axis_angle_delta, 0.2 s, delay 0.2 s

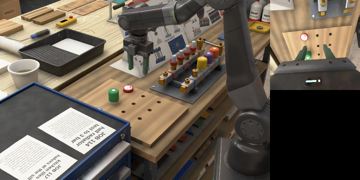R 504 -215 147, -1 0 -100, -92 38 0, 58. Base. Camera 230 1045 846, 19 -83 -53, -97 -22 0

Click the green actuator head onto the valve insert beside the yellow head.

position: 7.3 6.1 -2.3; rotation: 0.52 -0.84 0.14 0.4
